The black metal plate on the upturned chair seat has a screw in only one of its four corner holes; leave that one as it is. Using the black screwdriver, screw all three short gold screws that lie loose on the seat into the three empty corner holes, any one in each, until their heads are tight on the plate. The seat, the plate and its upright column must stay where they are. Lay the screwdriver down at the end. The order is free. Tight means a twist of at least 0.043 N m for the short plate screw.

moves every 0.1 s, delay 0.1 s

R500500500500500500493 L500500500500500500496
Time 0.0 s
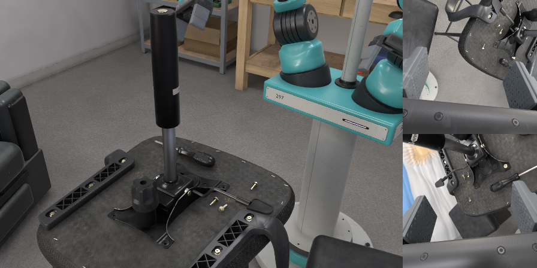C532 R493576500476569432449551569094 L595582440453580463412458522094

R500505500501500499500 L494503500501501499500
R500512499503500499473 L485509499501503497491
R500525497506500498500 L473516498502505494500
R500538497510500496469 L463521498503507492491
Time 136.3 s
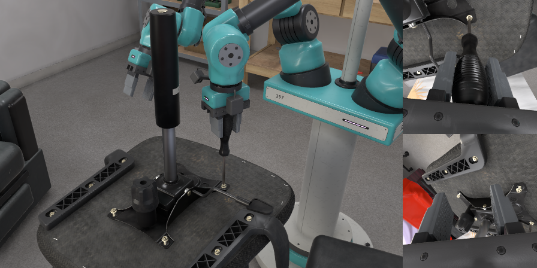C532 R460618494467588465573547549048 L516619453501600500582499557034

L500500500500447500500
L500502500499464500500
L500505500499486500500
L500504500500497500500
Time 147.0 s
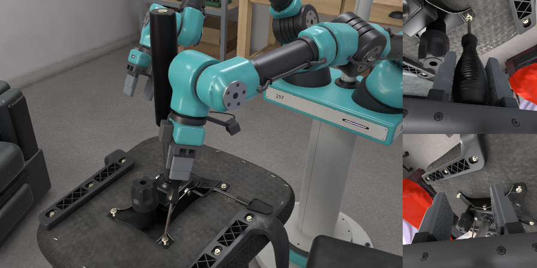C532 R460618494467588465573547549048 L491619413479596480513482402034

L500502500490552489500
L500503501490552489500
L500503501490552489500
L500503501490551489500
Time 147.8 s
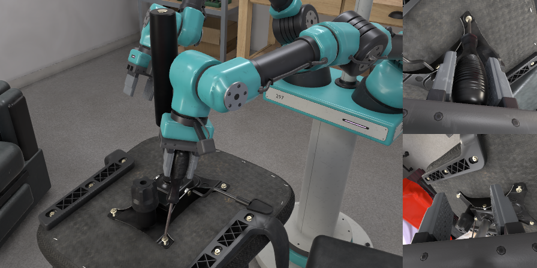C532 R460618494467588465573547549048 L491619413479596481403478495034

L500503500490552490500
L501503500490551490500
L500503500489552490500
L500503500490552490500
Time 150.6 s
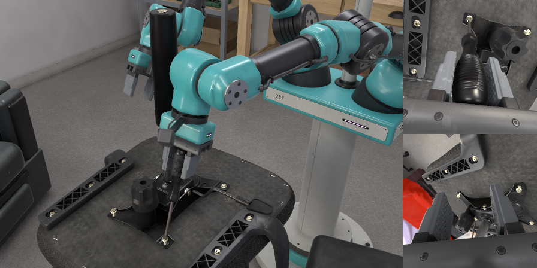C532 R460618494467588465573547549048 L491618413480596481411490544034

L500500499511449510500
L500500500511448510500
L500500500511449509500
L500500500510448509500
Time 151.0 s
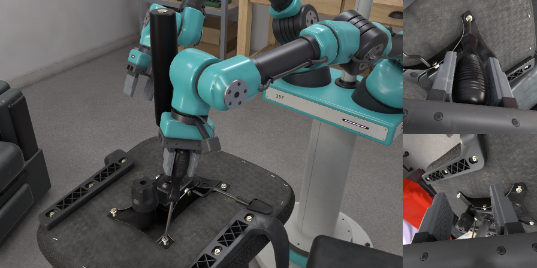C532 R460618494467588465573547549048 L491618413479596481409474468034

L500500499510447510500
L501499500511449510500
L501500500511449510500
L500500500511448510500
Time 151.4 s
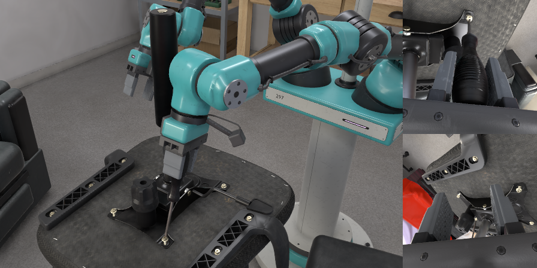C532 R460618494467588465573547549048 L491618413479596481463474411034

L500500500511448509500
L500501500509455508500
L500503499505474505500
L500505499
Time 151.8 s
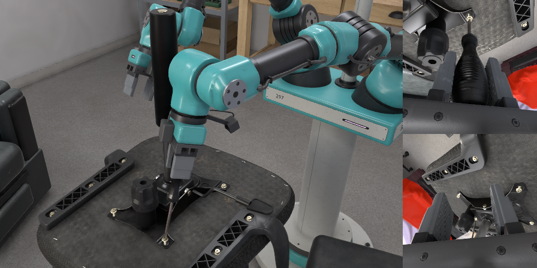C532 R460618494467588465573547549048 L491618413480596480531487406034

L500504499501499500500
L500503500
hold
hold
L501499501
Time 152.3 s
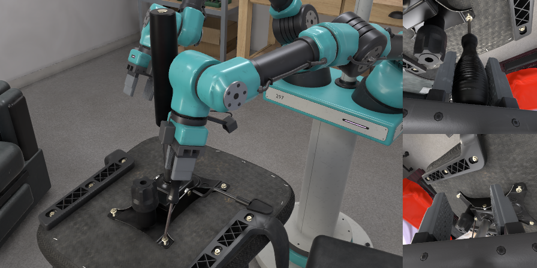C532 R460618494467588465573547549048 L491619413480596480534488407034

L501496501
L501495499502500499500
L500497496503500499500
L499499496503501500500
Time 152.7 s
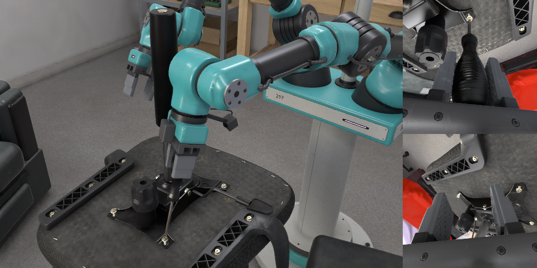C532 R460618494467588465573547549048 L491618413480596482534489407034

L499499498502501500500
L499499499
hold
hold
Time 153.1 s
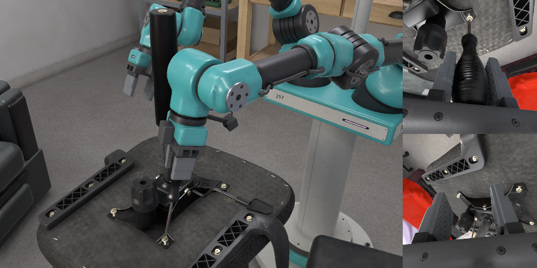C532 R460618494467588465573547549048 L491617411480597485533492406034

L500503499
L499506499
hold
hold
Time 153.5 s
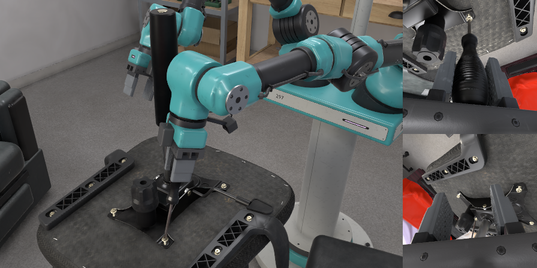C532 R460618494467588465573547549048 L490618411480597485533492406034

L500502500
hold
L500502500500503499500
L500502500496520497500
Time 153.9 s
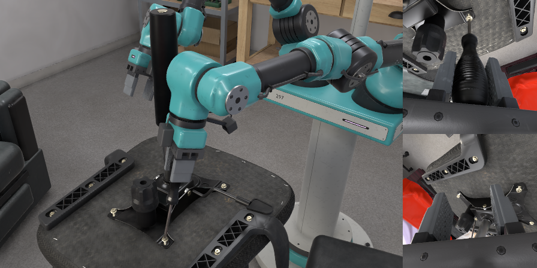C532 R460618494467588465573547549048 L490618411480597485533492406034

L500502501493539494500
L499502500491549492500
L499502501490552492500
L500502501490553492500
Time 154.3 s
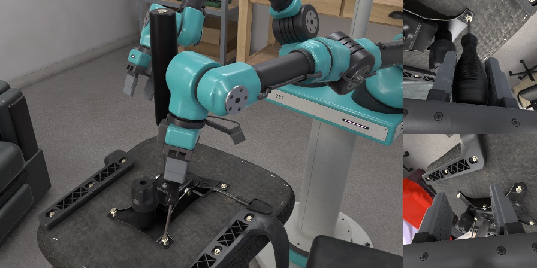C532 R460618494467588465573547549048 L490618411480597485476480405034

L500502501490552492500
L500502501490553492500
L500502500490553492500
L500502500490553492500
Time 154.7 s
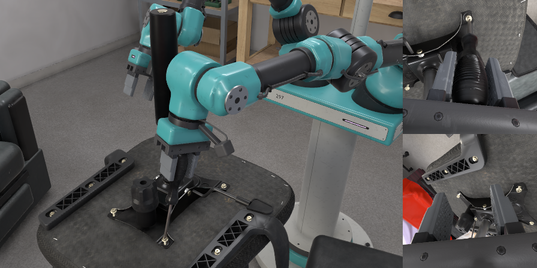C532 R460618494467588465573547549048 L490618411480597485414475455034

L500502500490552492500
L500502500490552492500
L500502500490553492500
L500502500490552492500
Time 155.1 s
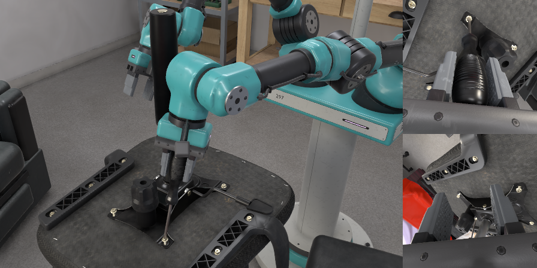C532 R460618494467588465573547549048 L490618411480597486406486532034

L501502500490552492500
L501502500490552492500
L501502500490552492500
L500502500490552492500
